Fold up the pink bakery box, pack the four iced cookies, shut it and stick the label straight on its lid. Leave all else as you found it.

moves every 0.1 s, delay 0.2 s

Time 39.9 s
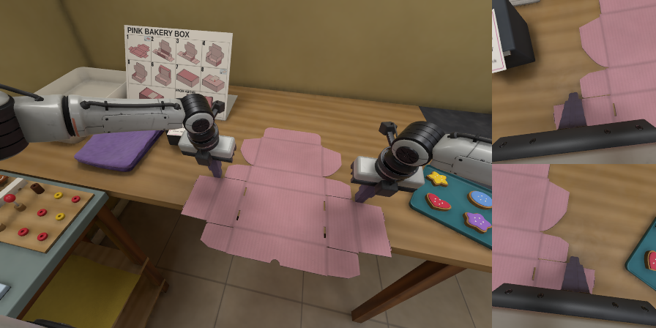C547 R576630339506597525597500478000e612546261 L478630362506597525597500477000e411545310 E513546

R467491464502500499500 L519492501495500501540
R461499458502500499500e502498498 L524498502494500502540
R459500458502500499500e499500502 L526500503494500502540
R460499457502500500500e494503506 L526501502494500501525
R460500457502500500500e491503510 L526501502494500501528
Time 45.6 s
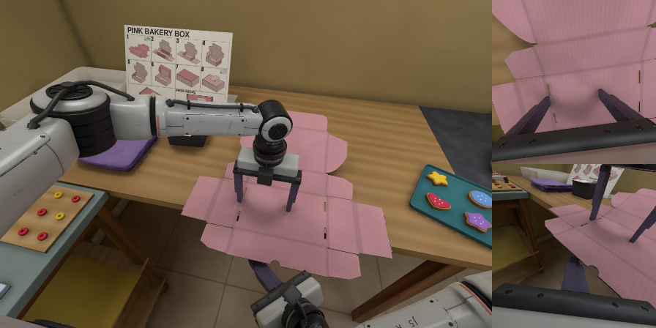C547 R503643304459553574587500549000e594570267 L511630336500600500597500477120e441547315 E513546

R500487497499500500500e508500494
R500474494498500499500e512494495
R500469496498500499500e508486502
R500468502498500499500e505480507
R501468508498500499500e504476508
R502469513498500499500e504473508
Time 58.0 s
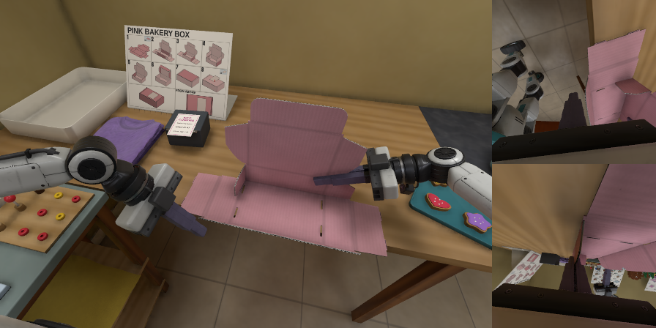C547 R544617346413543522475500403003e606570258 L475623311551586498533483593000e375554278 E513546

L520484527
L528487519
L534490510
L536495500
L534501491
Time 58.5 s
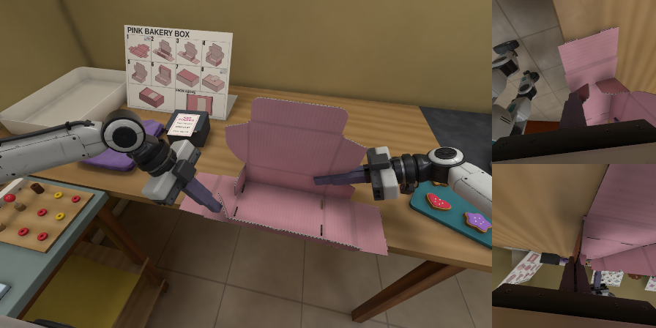C547 R545617346412543522475499403003e606570258 L484618325550586498533483593000e384558289 E513546

L530506481
L523509477
L512507484
L503502496
L493493513
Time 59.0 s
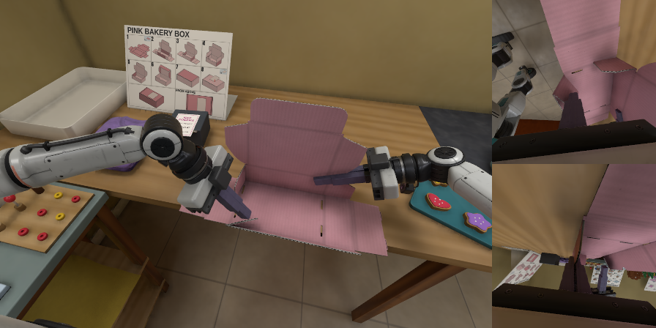C547 R544617346412543522476500403003e606570258 L500619319550586498533483593000e395563296 E513546

L488483526
L493472527e502484508
L502467521
L504478512
L501493504
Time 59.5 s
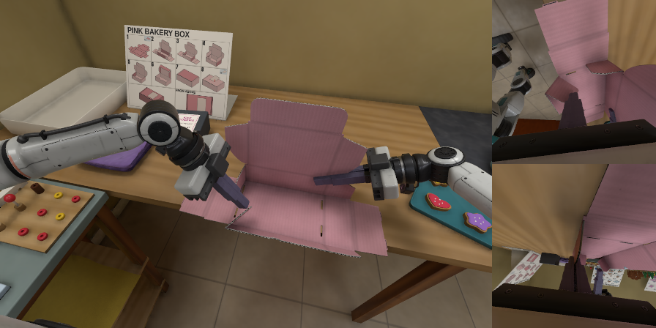C547 R545617346412543522476500403003e606570258 L498612325551586498533483593000e395560298 E513546

hold
L500500500
hold
hold
hold
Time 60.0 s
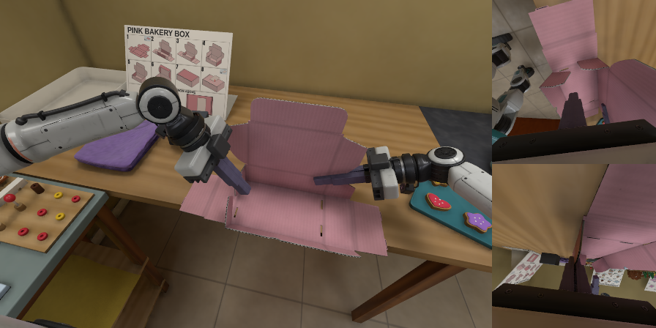C547 R545617346412543522476500403003e606570258 L499606328551586498533483593000e396557300 E513546

L477501492501501497500
L454501482502501493500
L444501478503502491500
L447504481502502492500
L451514489502502492500
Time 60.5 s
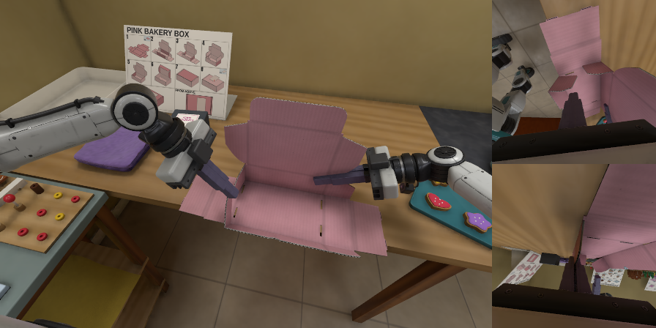C547 R544617345412543522476499403003e606570258 L492606326553585499533480592000e385556291 E513546

L453525496502502492500
L454533502502502492500
L457537506503502492500
L469541507502502495500
L483543509501501497500
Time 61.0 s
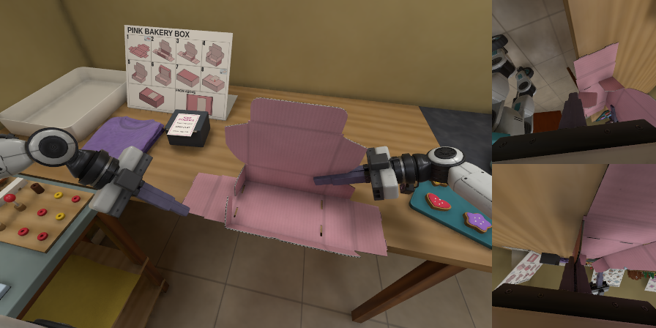C547 R545617346412543522475500403003e606570258 L462616320567574501531470590000e367545267 E513546

L497537514
L503527519
L506514525e512517517
L508502528
L509483519
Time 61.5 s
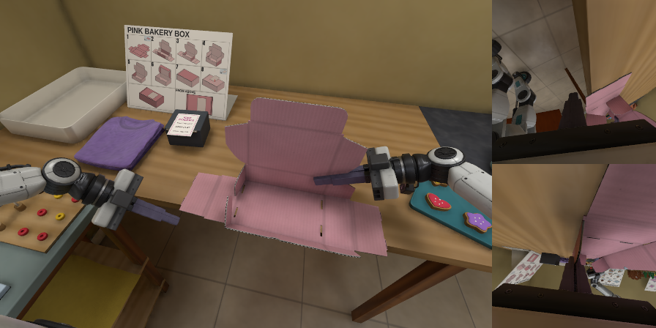C547 R545617346412543522475500403003e606570258 L454635325572569501531466589000e370554270 E513546

L509468508
L514457509
L519454509504499499514
L521461501505499500500
L522467496507498502540
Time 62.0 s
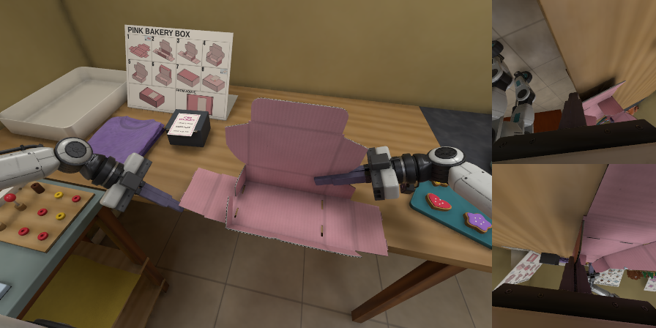C547 R545617346413543522476500403003e606570258 L458627334571571500532468589000e372554275 E514546

L524474492508497505540
L528481487509496506540
L529489484511496507540
L530495482512497508540
L532501482512497508540
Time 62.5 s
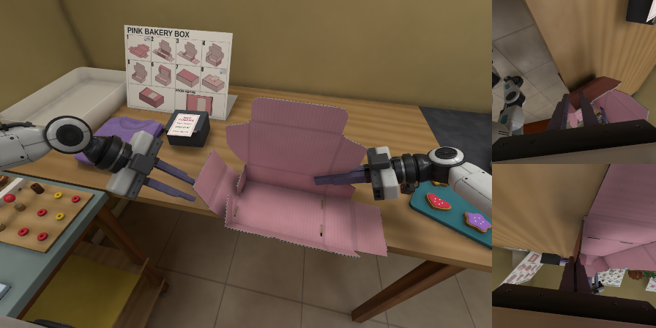C547 R545617346413543522475500403003e606570258 L470611331565575513531459586036e371548274 E513546

L530503485512497507540
L518502492507497504531
L506501498502499502500
hold
L501501500500500500500e501497502
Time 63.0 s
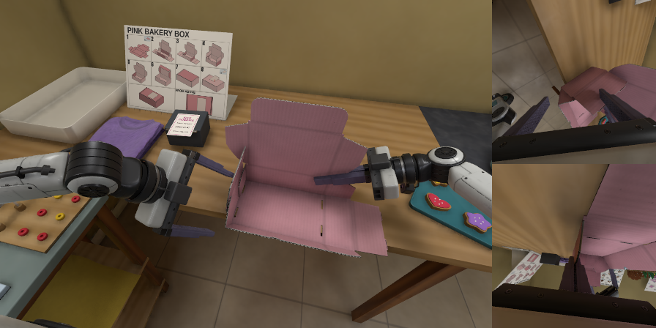C547 R545617346413543522476500403003e606570258 L485610323555578531532446578125e376555281 E513546

L506502498502498503500
L511504498503496506500
L513505498504495507500
L513504499504496506484
L513502505504497504500
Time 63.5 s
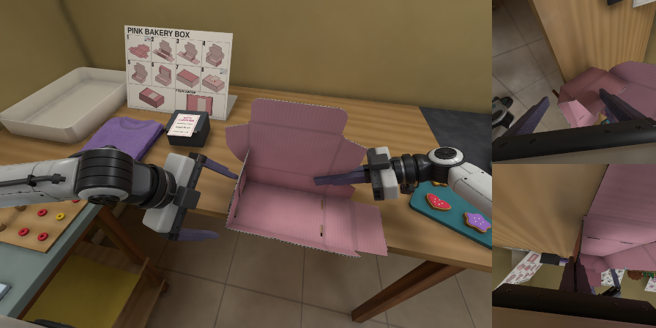C547 R545617346412543522475500403003e606570258 L487611322549579536532445578126e380557285 E513546

L512500514504498502464
L510497518500499502500
L508496517496499503500
L506496512
L504498505499500501500
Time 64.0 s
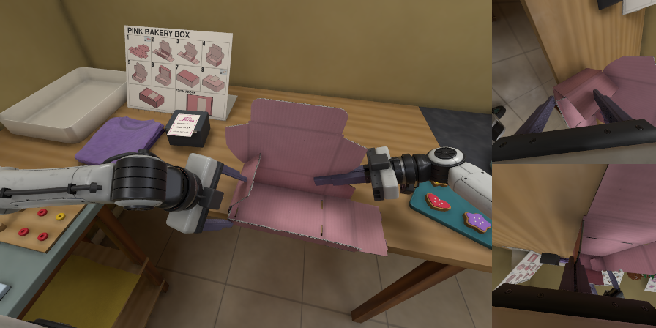C547 R545617346413543522475500403003e606570258 L493611326541580543531443576090e391563293 E513546

hold
hold
L507504502498502502503
L511508502497505505496
L511509503496507508500
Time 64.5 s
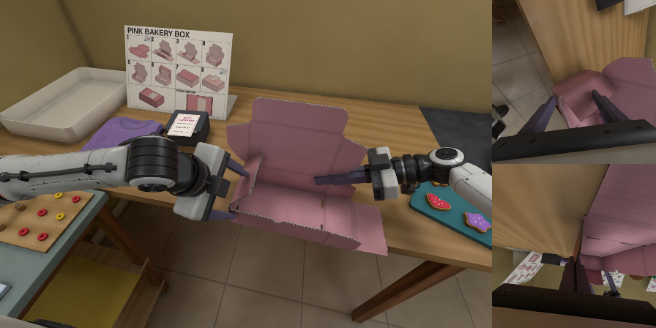C547 R545617346413543523474500403003e606570258 L494610329539583541532446578090e394563296 E513546

L508509502495509509494e519494515
L503508501494515512500
L500507501494520514492
L498506501493519515500
L496507500492515515493
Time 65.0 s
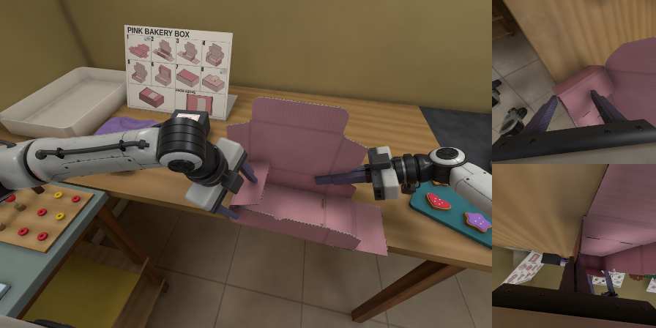C547 R545617346413543524474500403003e607570257 L498614329530591529552460575084e403560303 E513546

L496508500491509514500
L496511499490504512494
L495515498489501512500
L496513500490498511495
L495512500491495509500
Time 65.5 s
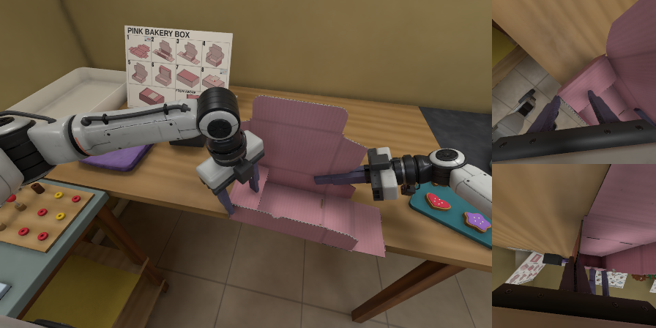C547 R545617347413543525472500404003e607570257 L497617329510599509574486566068e416557310 E513546

L494513500494494506514
L492512499498497502500
L489510499502503499500
L488505502503512498500
L489504505501520499504
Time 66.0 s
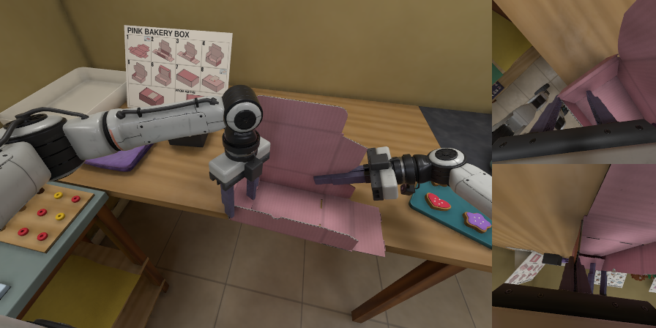C547 R544617346413543525473500404003e607570257 L495621328498600497570504571063e424557312 E513546

L493503508500525500500e494494500
L495502509500527500484e497493501
L497501510500528500500e502494502
L500502510500528501477
L503501509500528501500
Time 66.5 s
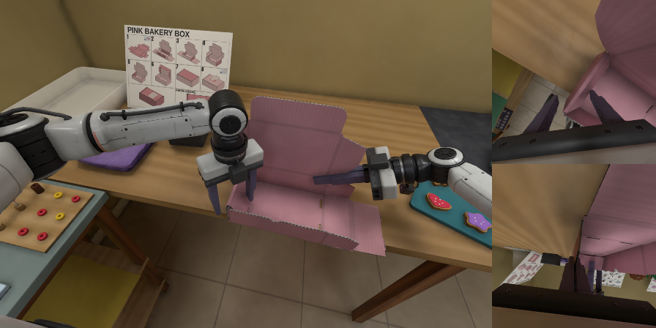C547 R544617346413543523474500403003e606570257 L491622330501600500592500540072e418556311 E513546

L505501508500528500485
L507501507500528500500
L507500506501526500485
L505499504501516500500
L503497502500505500490
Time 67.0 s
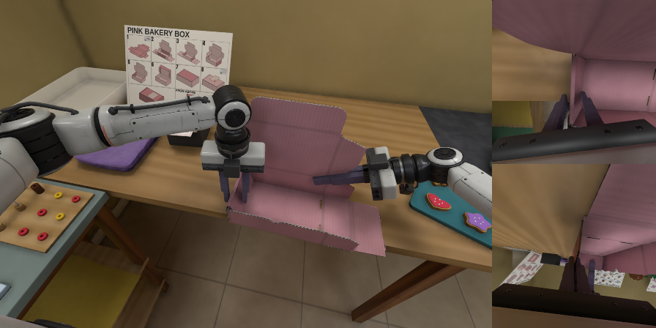C547 R544617346413543523474500403003e606570258 L493623334500600499600500493034e422555312 E513546

L501496501500500500490
L500498501501500500492
L500499501501500500492
L501499501500500500493
L502497501500500500495
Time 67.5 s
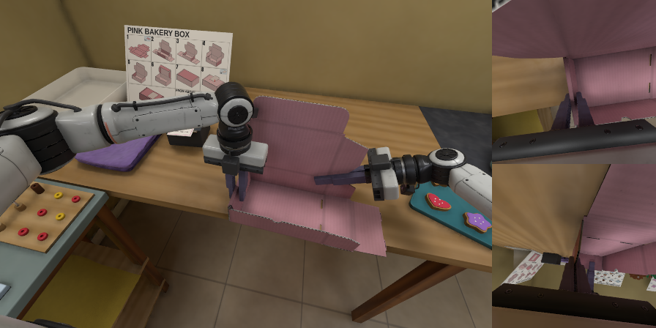C547 R545617346413542524474500403003e606570257 L494622335500600499596500473014e422554312 E513546

L503495500
hold
hold
L502497501
hold
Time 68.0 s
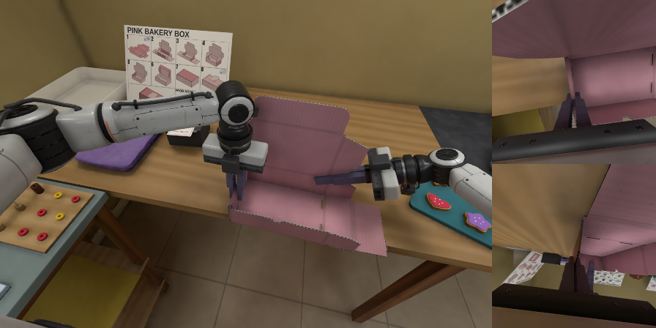C547 R545617346412542523474500403003e606570257 L493621335499600499596501473008e423554312 E513546

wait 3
L503502500
L503506500
L502509500
L502511501
L502515500
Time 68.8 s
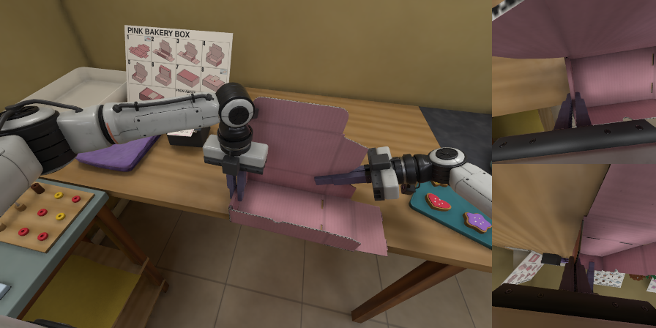C547 R545617346413543523474500403003e607570257 L493622336499600499596501473008e423554312 E513546

L502520500
L502524500
L501528500
L501528500500500500506
L501527500499500500506
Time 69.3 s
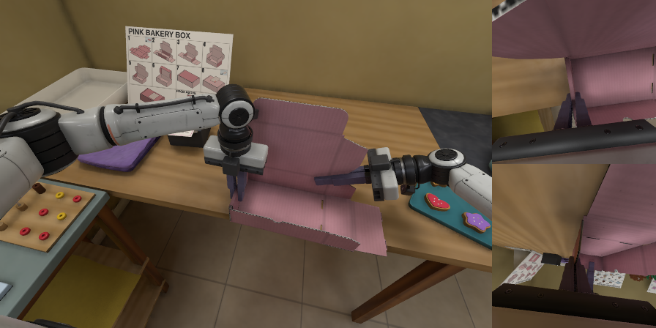C547 R545617347413543524474501404003e606570258 L494623337500600500596501473009e423555313 E513546

hold
hold
hold
hold
hold
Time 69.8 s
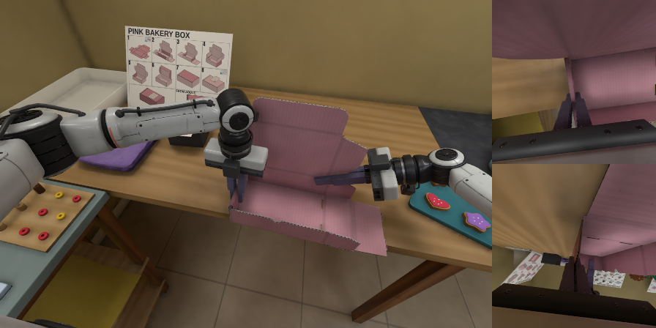C547 R545617346413543524474500403003e607570258 L494625337500600501596501473009e423556313 E513546

L501514498499500500506
hold
hold
L501507497498500500500e500499500
L501502497
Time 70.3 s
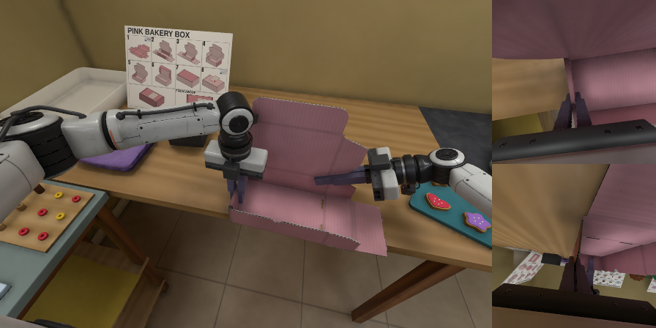C547 R545617346413543524474500403003e607570258 L494626337500600501596501473009e423556312 E513546

L501501497
hold
hold
hold
R498503499500499499527
hold
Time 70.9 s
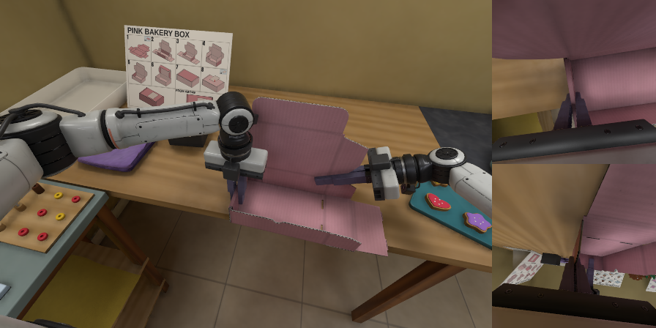C547 R545617346413543523475500403003e606570258 L494626336500600501596501474009e423555312 E513546

hold
hold
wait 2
R504498501
R520493497500501499500
R537488494499501497496
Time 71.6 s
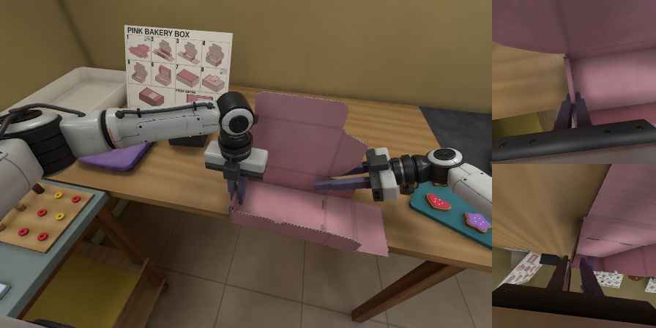C547 R545618345413544522475500403030e606570258 L494626336500600500596500473009e423555312 E513546

R546488491498501494500
R546490491498500491490
R545493492497500488500
R541496494498501486493e514478495
R527501501504506482500
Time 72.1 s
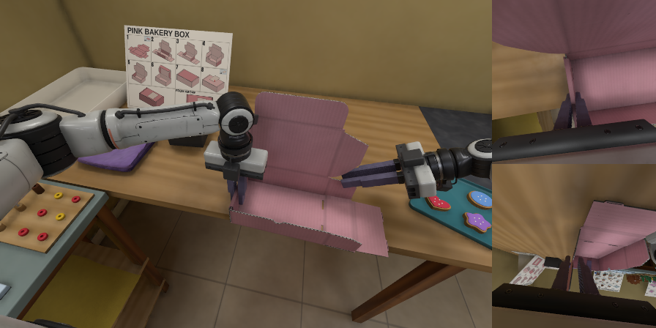C547 R563613342417552522474500403020e613564253 L494626336500600500596500473009e422555312 E513546

R513504507511510479495
R506505510515512477500 L500501500499500500500
R505506512516514475495
R500507512515513478500
R494507512514510482500
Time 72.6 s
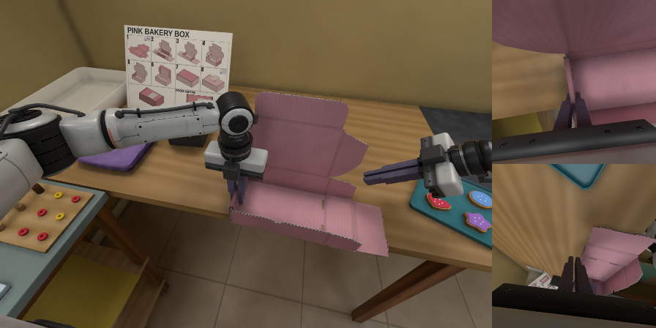C547 R576613343444573539465522409005e623554243 L494626336500600500596500473009e422555312 E513546

R484513510509506488500
R475519507
R478517492
R487507474e506501487
R488501466e509498482
